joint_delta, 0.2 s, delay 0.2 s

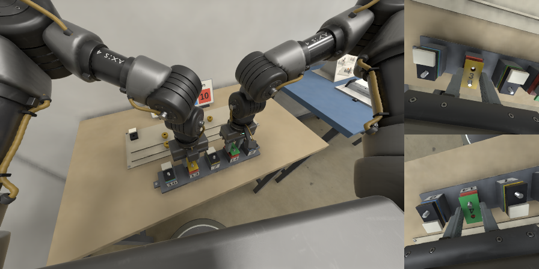R joints 118 26 -115 134 -64 10 2, 395 -180 932, 0 0 -100, -22 98 0, 33. L joints 114 -4 -104 119 -65 14 45, 361 -14 933, 0 0 -100, 21 -98 0, 33. Torso joints 673. Base. Head -10 50. Camera 126 -13 1364, 63 -11 -77, -17 -99 0

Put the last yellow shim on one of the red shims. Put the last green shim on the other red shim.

R486498495498501484498467 L491497489499506487499469 B500500500 E499500
